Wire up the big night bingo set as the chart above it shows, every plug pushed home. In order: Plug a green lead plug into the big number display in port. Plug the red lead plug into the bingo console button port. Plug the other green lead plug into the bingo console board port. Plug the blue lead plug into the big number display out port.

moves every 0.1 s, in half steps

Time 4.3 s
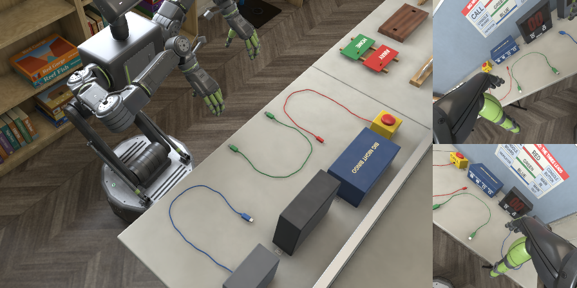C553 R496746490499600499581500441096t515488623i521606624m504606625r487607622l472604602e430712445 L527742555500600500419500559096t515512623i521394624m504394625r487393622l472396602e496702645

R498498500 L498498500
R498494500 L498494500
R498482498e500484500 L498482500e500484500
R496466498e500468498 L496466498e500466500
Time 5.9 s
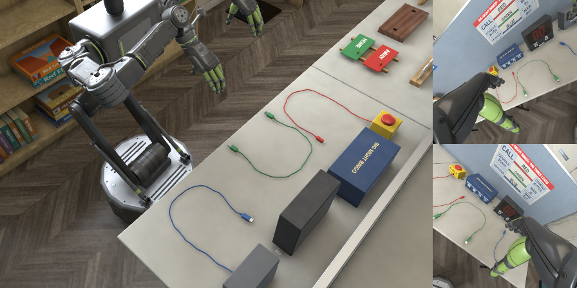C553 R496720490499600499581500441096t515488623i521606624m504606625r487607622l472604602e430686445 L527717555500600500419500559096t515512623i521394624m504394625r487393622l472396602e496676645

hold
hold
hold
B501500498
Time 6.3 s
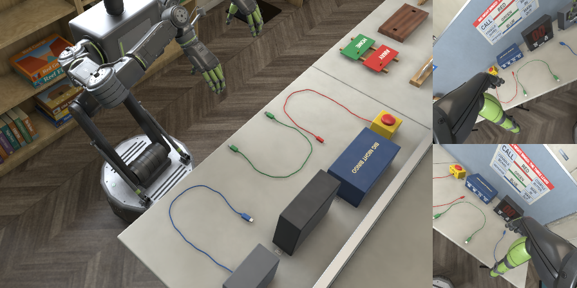C553 R496720490499600499581500441096t515488623i521606624m504606625r487607622l472604602e430686445 L527716555500600500419500559096t515512623i521394624m504394625r487393622l472396602e496676645

B507499489
B517497474
B527496459
R506504488 B534494446
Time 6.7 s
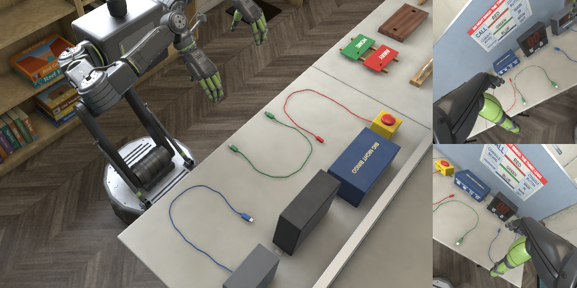C553 R495720477499600499575500434096t515488623i521606624m504606625r487607622l472604602e426686439 L531716539501600499425501566096t515512623i521394624m504394625r487393622l472396602e507676634

B540493437
B544492432
B545492430
B543491431
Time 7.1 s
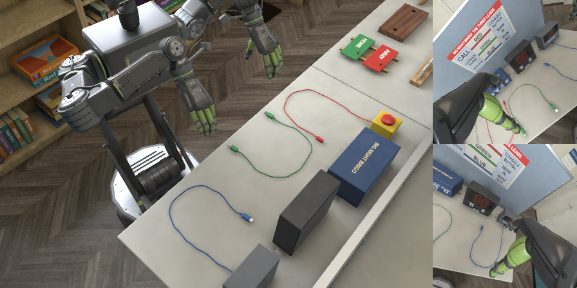C553 R491721449499600499562500421096t515488623i521606624m504606625r487607622l472604602e415686424 L539717503500600500438500579096t515512623i521394624m504394625r487393622l472396602e534675599

B540492436
L492494504 B535493445
B528495456
B519497469
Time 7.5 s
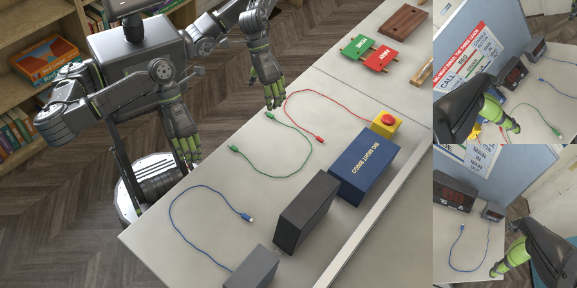C553 R482721425499600500547500412096t515488623i521606624m504606625r487607622l472604602e403686414 L538716470500600500453500588096t515512623i521394624m504394625r487393622l472396602e550676566

B510499484
hold
hold
hold
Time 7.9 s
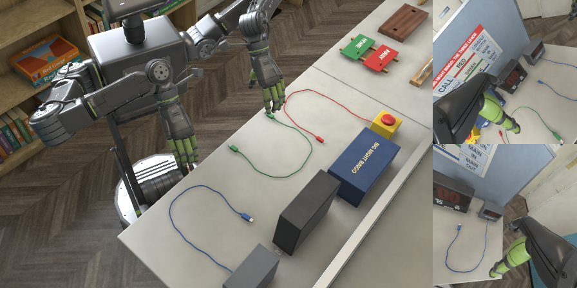C553 R480720423499600499545500411096t515488623i521606624m504606625r487607622l472604602e401686413 L537716466500600499455501589096t515512623i521394624m504394625r487393622l472396602e552676560

hold
hold
hold
hold
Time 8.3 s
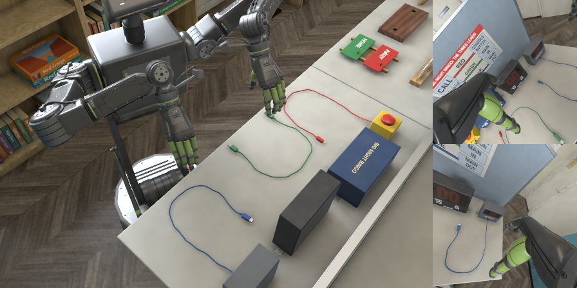C553 R480721422499600500545500411096t515488623i521606624m504606625r487607622l472604602e401686413 L538716465500600500455500589096t515512623i521394624m504394625r487393622l472396602e552676560

hold
hold
Lm500502500
Li498500500m500519499r500511501l500502501
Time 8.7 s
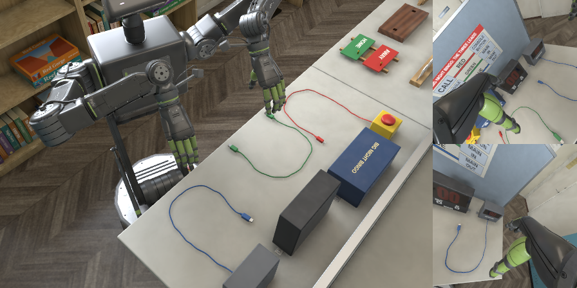C553 R480720422499600500545500411096t515488623i521606624m504606625r487607622l472604602e401686413 L538716466500600500455500589096t515512623i521394624m504395625r487393622l472396602e552676560

Li496500500m500544485r500542494l502524507
Li495500500m502555462r502563467l506554496
R496498500 Lm502541456r503551448l507561468
Li498500500m502517469r502523457l505538455
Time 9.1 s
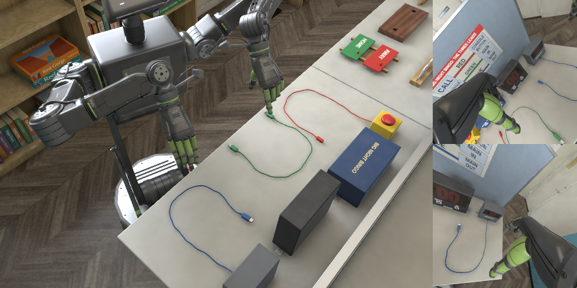C553 R480720422499600500545500411096t515488623i521606624m504606625r487607622l472604602e401686413 L538716465500600500455500589073t515512623i516395624m505453591r489457591l477451597e552676560

Ll501511465
Lm500501494l500500486
Lt500499500i500501500m500500496r500499495l500499494
L500506504500504502500t500488501i500511501
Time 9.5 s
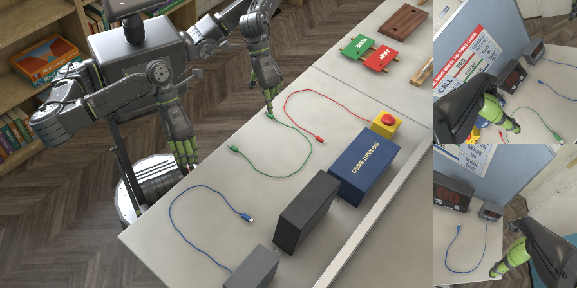C553 R480720422499600500545500411096t515488623i521606624m504606625r487607622l472604602e401686413 L538716465500600500455500590070t515511623i516396624m506456575r490460568l478461561e552676560

L502520512498508504500t500486501i500512501
L509536522496514508500t500485501i500515501
L515550530496520510500t500487500i500514500
L519558532496524512500t500497500i500503500
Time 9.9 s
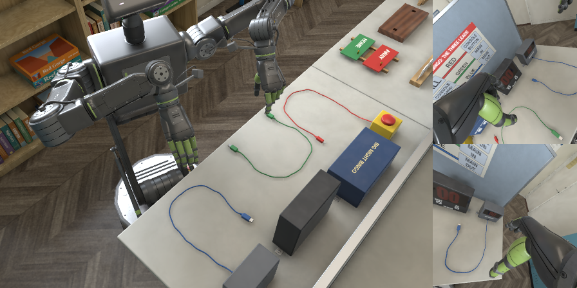C553 R480720422499600500545500411096t515488623i521606624m504606625r487607622l472604602e401686413 L541726470493600498467500594042t515493624i516415625m506456575r490460566l478461560e558692565

L515558532496526512500t500484499i500514499m500500498r500500498l501500498
L513558530496526512500t500495500i500504500m500500499r501500500l501500499e516688492
L515566536498528514500t500496500r500500501e492694484
L523580547500532518500r500500501l500500501e462684495
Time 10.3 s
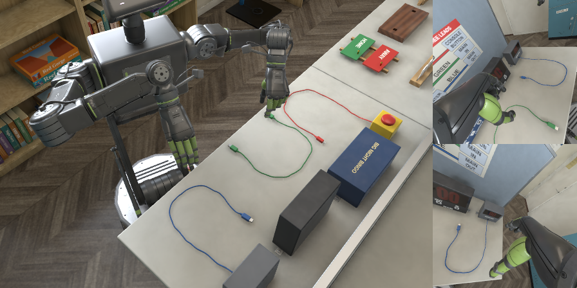C553 R480721422499600500545500411096t515488623i521606624m504606625r487607622l472604602e401686413 L545741478481598498487500599033t515486624i516420625m506456574r490460566l479461559e561732564

L527586555500534520500m500500501e444652505
L527586561500534518500e440610513
L527584561502534518500e447570525
L529582561502534518500e461528537
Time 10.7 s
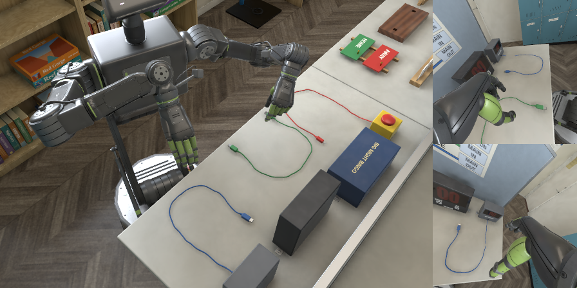C553 R480720422499600500545500411096t515488623i521606624m504606625r487607622l472604602e401686413 L551760492467594504513500599033t515487624i516420625m506456574r490460566l479461560e549759566

L531580563504534518500e477494547
R498500500 L532580565506534518500e489478542
L534576567506532516500e503460536
L534576567506532514500e513450528
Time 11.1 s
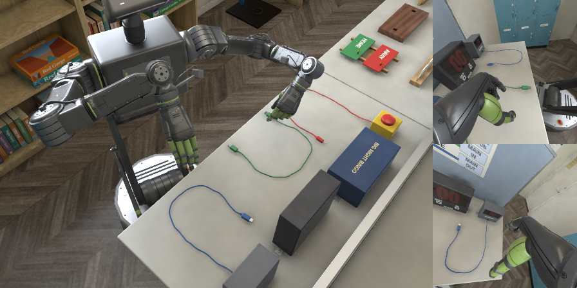C553 R480720422499600500545500411096t515488623i521606624m504606625r487607622l472604602e401686413 L558778507457588517537500593033t515487624i516420625m506456574r490460566l479461560e546755575

L534574567508532514500e524442513
L534572567508532514500e532442497
L533568563508528512500e538444483
L533560557508526510500e535460471
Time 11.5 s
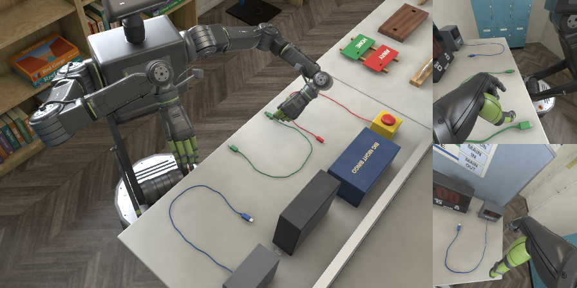C553 R480720422499600500545500411096t515488623i521606624m504606625r487607622l472604602e401686413 L565793521453582533557500582033t515487624i516420625m506456574r490460566l479461560e552743576

L527550549508522508500e531472465
L521540542506518506500e523486467
L517530532504514504500e513506472
L511522524504512504500
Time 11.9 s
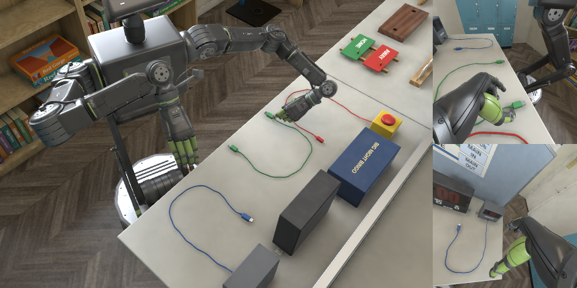C553 R480720422499600500545500411096t515488623i521606624m504606625r487607622l472604602e401686412 L570802530453578542567500574033t515487624i516420625m506456574r490460566l479461560e557740569

L504512514
hold
hold
hold
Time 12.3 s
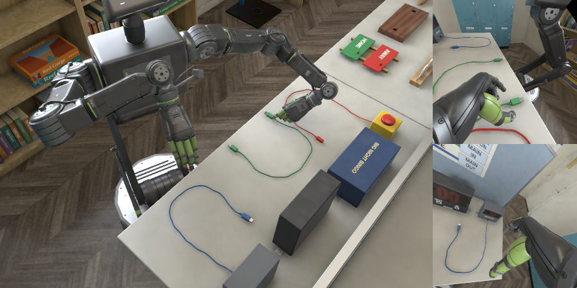C553 R480720422499600500545500411096t515488623i521606624m504606625r487607622l472604602e401686413 L571803531453577543568500573033t515487624i516420625m506456574r490460566l479461560e557742567

hold
L496496502
L494494502
hold
hold
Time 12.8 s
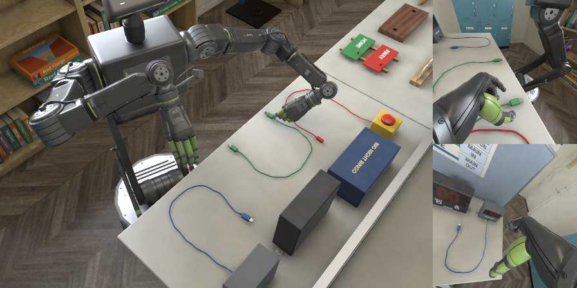C553 R480720422499600500545500411096t515488623i521606624m504606625r487607622l472604602e401686413 L570803531453577544568500573033t515487624i516420625m506456574r490460566l479461560e557741568

L480518510t500498500i500502500e500488508
L464538519498498500500t500488500i500512500e496484518
L462542519498496500500
L470536515t500489500i500512500
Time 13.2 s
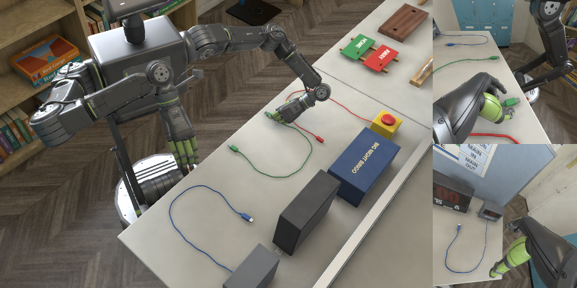C553 R480721422499600500545500411096t515488623i521606624m504606625r487607622l472604602e401686413 L565810534453577543567500574020t515478625i516429625m506456574r490460566l479461560e556740571

L482526508t500490500i500512500
L490514502t500495500i500505500
L496504500t500495499i500505499m500500499r500500499l500500499
Lt500489497i501510497m500500497r500500497l500500497
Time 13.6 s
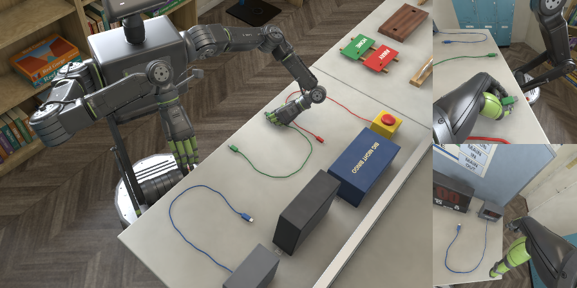C553 R480720422499600500545500411096t515488623i521606624m504606625r487607622l472604602e401686413 L563813534453577542567500574009t517471625i516438625m506456574r490460566l479461560e555742571

Lt500485496i502514496l501500497
Lm500500497r500500497
Li502512496m500500497r500500497l501499497
Lt500486496m500500497r500500497
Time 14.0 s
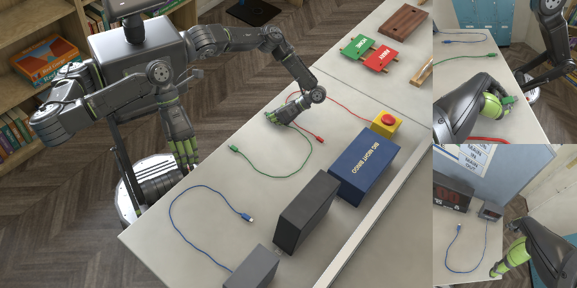C553 R480720422499600500545500411096t515488623i521606624m504606625r487607622l472604602e401686413 L563814534453577542567501574005t517468624i516440625m506456570r490460562l479460555e555742571

Lm500500497r500500497l500500498
Lm500500497r500500497l500500498
hold
Lm500500497r500499497l500499498
L498496502
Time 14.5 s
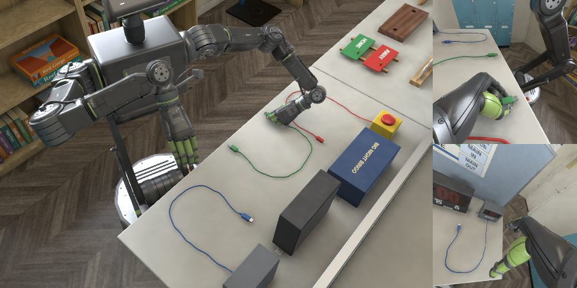C553 R480720422499600500545500411096t515488623i521606624m504606625r487607622l472604602e401686413 L563814534453577542567501574005t517468624i516440625m506456566r490460558l479460553e555742571

L498486500m500500497
L498474498t499489497i501510497r499499499l500499499
L498462494500496500500t500494498i501506498m500499498
L496456486500486500500t500495499i501505499r500498500
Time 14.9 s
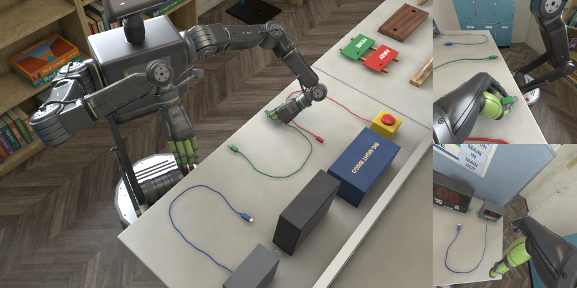C553 R481720422499600500545500411096t515488623i521606624m504606625r487607622l472604602e401686413 L563810534453577542567501575005t516468624i516440625m506456564r490459557l478459551e556737572

L493458464500468500500m500500501l500500501
L491464442500450500500r500499501
L488468430500440500500
L488472426500436500500t501494498i501506498m500500501
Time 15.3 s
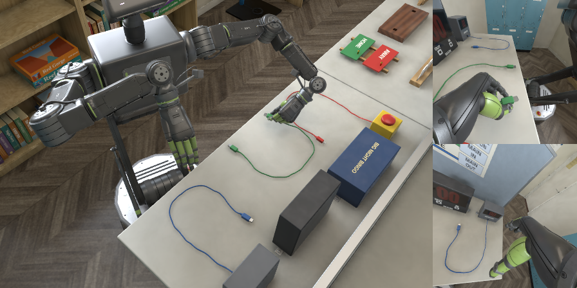C553 R480720422499600500545500411096t515488623i521606624m504606625r487607622l472604602e401686413 L562802524443577527543500590006t516469624i516439626m506455564r490457557l478459552e553735578

L488480426500436500500t501492498i501508497e453544541
L488490426500436500500t501491497i501509497m500500499r500500499l501500499
L488496424500434500500t501489497i501510497
L486498426500434500500t501488496i501511496e455536529
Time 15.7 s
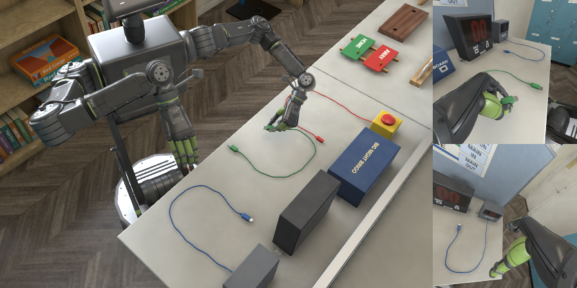C553 R480720422499600500545500411096t515488623i521606624m504606625r487607622l472604602e401686412 L559799504437577494490499599005t516468624i516440625m506455564r490457557l478459552e543743586

L484498426500434500500t501487496i502513495r500500499e455534527
L484498426498436500500e462528519
L484496434498444500500e482510510
L485498442500452500500e496498506
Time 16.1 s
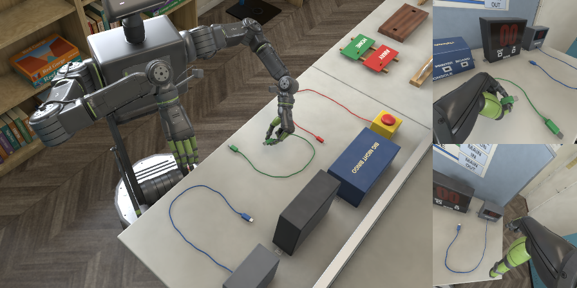C553 R480720422499600500545500411096t515488623i521606624m504606625r487607622l472604602e401686413 L557799488446577466446499584005t516468624i516440625m506455563r490457556l479459551e537747590

L485498448500456500500e496512496
L485496450498458500500e480544490
L485496450498460500500e461578479
L487496450500460500500t501493498i501507498m500499499r500499499l500499499e447602463
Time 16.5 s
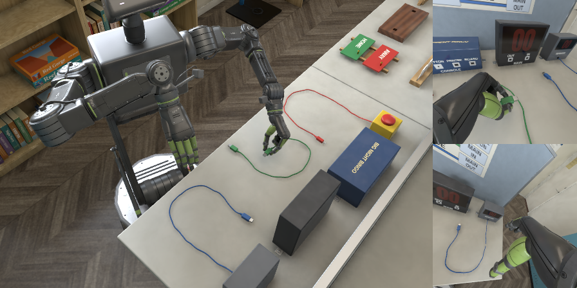C553 R480720422499600500545500411096t515488623i521606624m504606625r487607622l472604602e401686413 L555799476459577450422499563005t516468624i516440625m506455563r490457556l479459551e532756588

L487498442500452498500t501495499i501505499m500499500r499500500l500499500e431624438
L486498430500442498500m500500501r500500501l500500501
L486494422500438498500t501493498i501507498
L484494418500436500500t501492498i501509497
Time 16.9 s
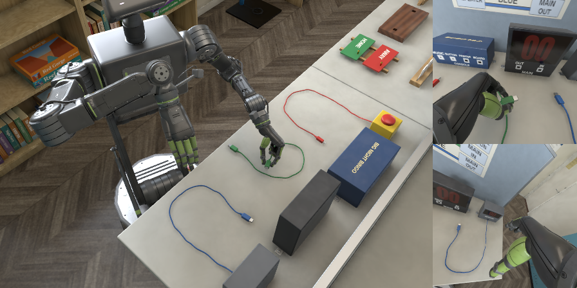C553 R480720422499600500545500411096t515488623i521606624m504606625r487607622l472604602e401686413 L553799461483576438404499526006t516468624i516439625m506455564r490457557l478458552e515785568

L484496418500434500500t501490497i501510496m500500499r500500499e412576342
L482496418500434500500t501489497i502512496l500500499e447542351
L482498420502436498500t501487496i502513496e483516362
L484500420502436498500t501489497i502511497e503498362
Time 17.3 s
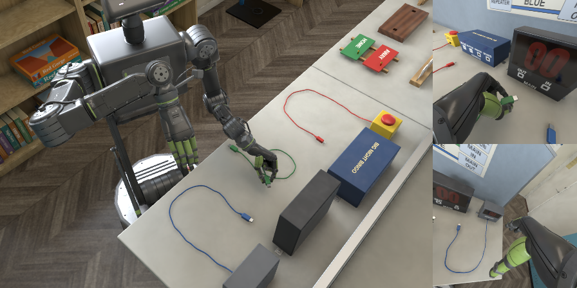C553 R480720422499600500545500411096t515488623i521606624m504606625r487607622l472604602e401686413 L550799443513577437403498477005t516468624i516440625m506455563r490457556l478458551e503795535

L486504418500438498500t501487496i502512496e505484362
L486510416498444498500e485474362
L486514418498450500500e481466372
L488516426500458500500t501489497i501511496e499456388
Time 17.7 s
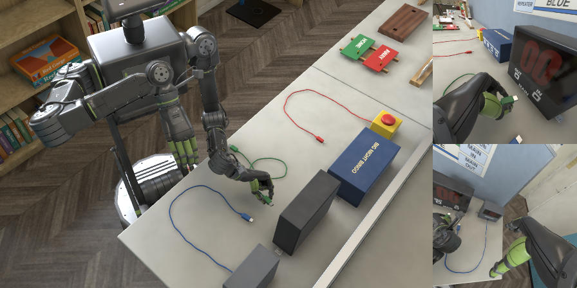C553 R480721421499600500545500411096t515488623i521606624m504606625r487607622l472604602e401686413 L548802425539576448421499438005t516468624i516440625m506455563r490457556l478458551e501790505

L501514442500470500500t501488496i502512495e516456416
L513512458500486500500t501487496e525464447
L519510474500496502500e523476469
L518504484
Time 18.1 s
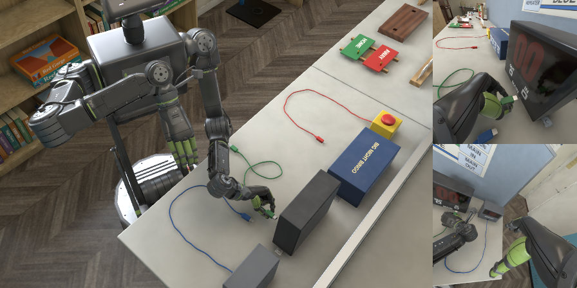C553 R480720421499600500545500411096t515488623i521606624m504606625r487607622l472604602e401686413 L550805414547576455431500428005t516468624i516440624m506455563r490457556l478458551e505782492

L510500492t501491497i501510497
L504498498t501495499i501505499
Lm500500501l501500501
Lt501495499r500500501
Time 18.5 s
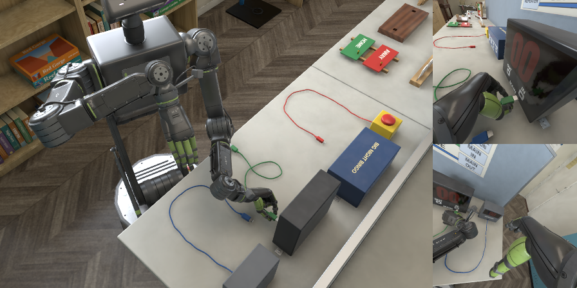C553 R480720422499600500545500411096t515488623i521606624m504606625r487607622l472604602e401686413 L552805413546576455431499428006t517468624i516439625m506455563r490457556l478458551e506782491

Lm500500502
Ll500501501
hold
L500498502
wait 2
L500498502
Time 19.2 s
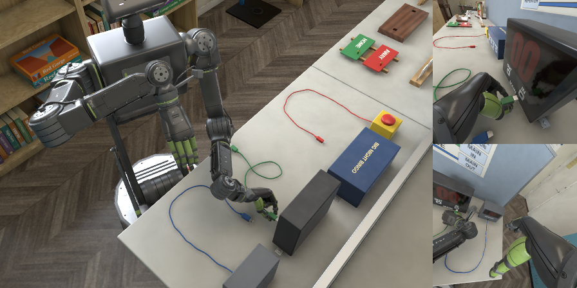C553 R480720422499600500545500411096t515488623i521606624m504606625r487607622l472604602e401686413 L552805413546576455431499428006t517468624i516439625m507455565r490457557l478459552e506782491

L504500500506496504500e512488486
L510502500510492510500e521476473
L514502500512490512500r500500501e517472470
L514502498512490512500
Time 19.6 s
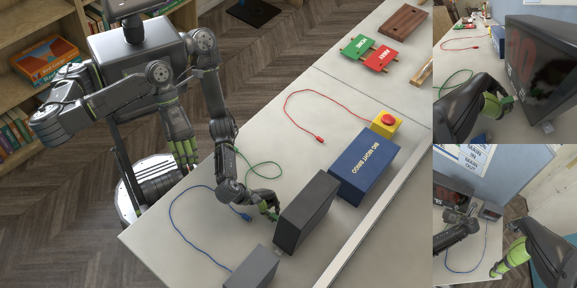C553 R480720422499600500545500411096t515488623i521606624m504606625r487607622l472604602e401686413 L554806413543582463435500424006t517468624i516439625m507455565r490458558l478459552e509778487

L512500494
L512498492e512482484
L512496492500500500500e518482488
L512496492e516484488
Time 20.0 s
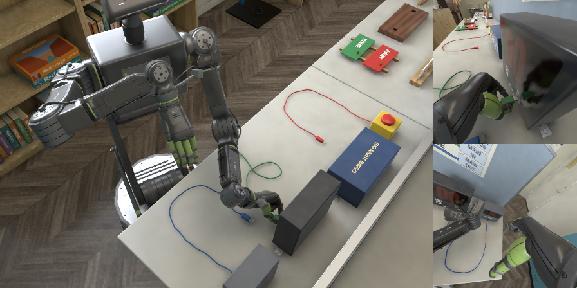C553 R480720422499600500545500411096t515488623i521606624m504606625r487607622l472604602e401686413 L557806411542584466436500423006t516468624i516439625m507455565r490457558l478459552e511774483

hold
hold
L502498500t503493498i501508498r499500499
Lt502491498i501509497m500500499l500499499
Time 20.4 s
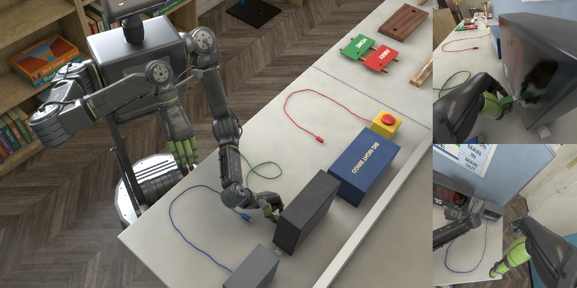C553 R480720422499600500545500411096t515488623i521606624m504606625r487607622l472604602e401686413 L557807410542584466436500423006t516468624i516439625m507455565r490458558l478459552e512773482

Lt502490497i501511496r500500498
Lt503489497i502512496m500500498
L500498500494500494500t504478492i504521491m499500500r500499500l501500500
L498498498486500486500t506466484i507532483
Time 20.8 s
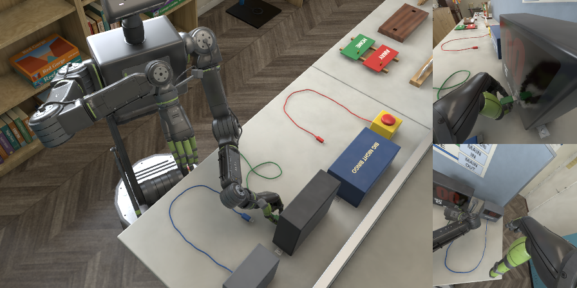C553 R480720422499600500545500411096t515488623i521606624m504606625r487607622l472604602e401686413 L557807410544582463437500423004t516467624i516440625m506455563r490457557l478458552e512773483

L500500496482500480500t506465483i507534481
L504500490482502480500m501500499r500500499
L506498486484502484500l500500499
L510494480488500488500i507535481
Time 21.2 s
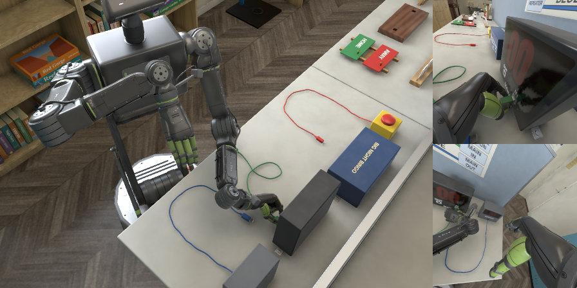C553 R480720422499600500545500411096t515488623i521606624m504606625r487607622l472604602e401686413 L558807409554571456437499422003t516466623i516440625m507455563r490457556l478458551e511776485

L509494478492500492500
L511492474494502496500t504466483
L513492474
L511494478496504498500
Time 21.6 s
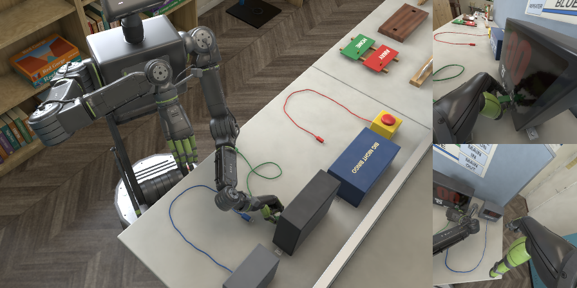C553 R480720422499600499545500411096t515488623i521606624m504606625r487607622l472604602e401686413 L559806407556569455437499422001t511462622i515436626m507455563r490457556l478458551e510775484

hold
hold
L506496488t508472486i508538481
L504496494498502498500t503486495i503519494
L500496500500500500500t500501500i500499500
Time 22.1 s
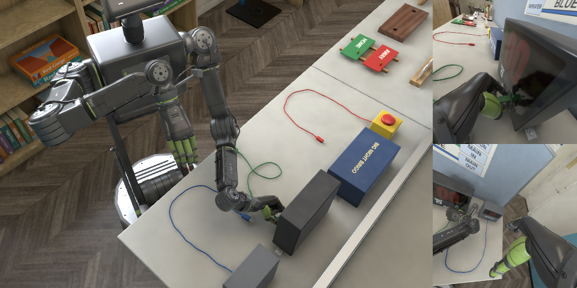C553 R480720422499600500545500411096t515488623i521606624m504606625r487607622l472604602e401686413 L559806407556569455437499422001t511462622i515436626m507455563r490457556l478458551e511775483

L500496500500500500500t500502500i500497500
L500496500t500504500i500496500
L496488504t501514501i500490499m500501503r500501502l500501502
L492476512t502521502i500483499m500501507r500503504l500501503
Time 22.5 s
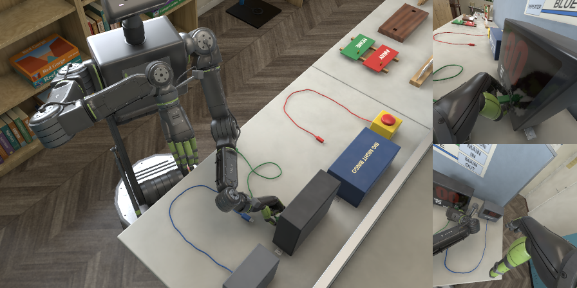C553 R480721421499600500545500410096t515488623i521606624m504606625r487607622l472604602e401686413 L559806406556569455438500422007t511465622i515431626m507455563r490457556l478459551e511775484

L492462520t503518502i500489500m499501508r500502506l501503504
L497454530m499500506r500500504l501501505
L509458552t502504500i500501500m500500505r500500503
L526470575502502502500t501502500m500500503r500500502l500500503e541526561
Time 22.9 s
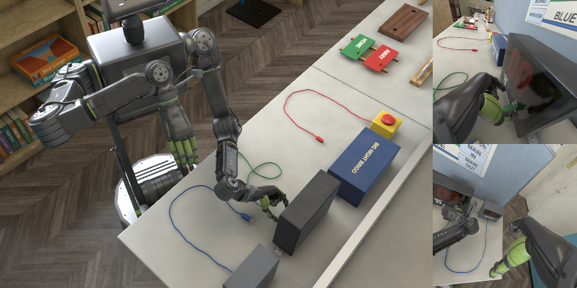C553 R480720422499600500545500411096t515488623i521606624m504606625r487607622l472604602e401686413 L559797414556569455437499422032t514485624i515419625m506457572r490459562l479461557e513779490

L538480589r500500502
L544490593502502502500m500500501r500500502l500500502
L544496595502504502500r500500502e514532582
L544498595502504502500e492534580
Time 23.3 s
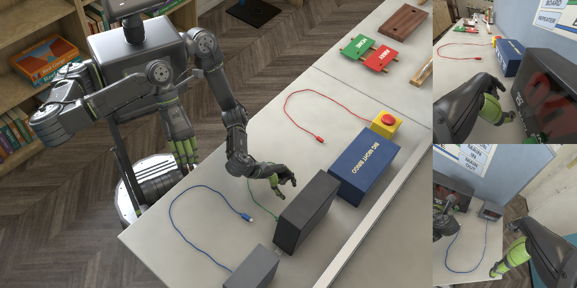C553 R480720422499600500545500411096t515488623i521606624m504606625r487607622l472604602e401686413 L568794434553571454435499424033t515487624i515419625m506457574r490459565l478461559e521785508

L544500595504502502500e498526580
L546500595e514514582
L546502595502502502500e522504588
L544502595502502502500e522498590
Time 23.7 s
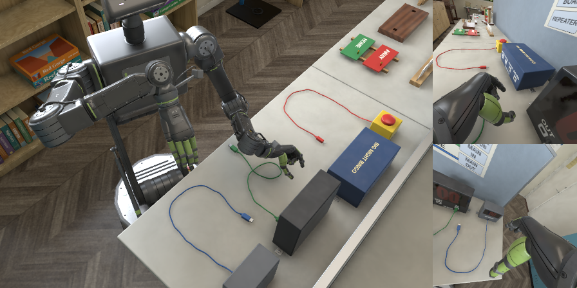C553 R480720422499600500545500411096t515488623i521606624m504606625r487607622l472604602e401686413 L578795455551573454434500425033t515487624i515419625m506457574r490459565l478461559e523789527

L544502595502502502500e518494590
L544502595502502502500e514488590
L544502595502502502500e510482590
L542502595504502502500e506478590
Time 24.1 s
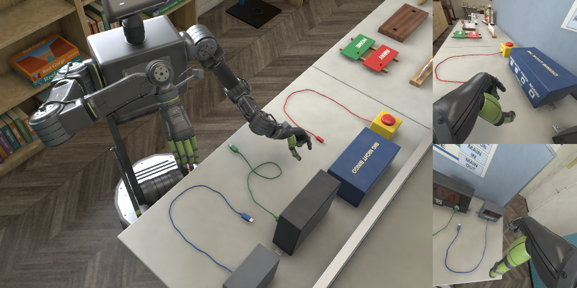C553 R480720422499600500545500411096t515488623i521606624m504606625r487607622l472604602e401686413 L587796473549574454432499426033t515487624i515419625m506457574r490459565l478461559e526786548

L542506595504502502500e502476586
L542512591502502502500e496474582
L538514583502502502500
L532516573502500502500
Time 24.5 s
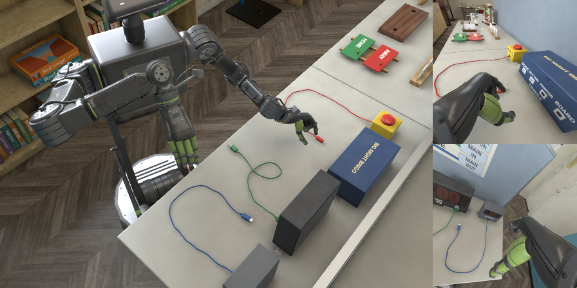C553 R480720422499600500545500411096t515488623i521606624m504606625r487607622l472604602e401686413 L597798496547576455431500428033t515487624i515419625m506457574r490459565l478461559e525781566

L527518561
L521518550502500500500
L515514536
L509508524500500500500e496488518
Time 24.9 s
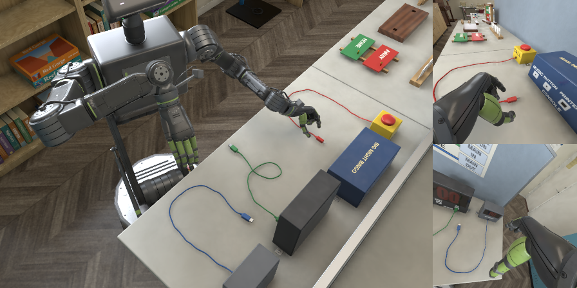C553 R480720422499600500545500411096t515488623i521606624m504606625r487607622l472604602e401686413 L603802507546577455430500428033t515487624i515419625m506457574r490459565l478461559e521778574

L504504514
hold
hold
hold
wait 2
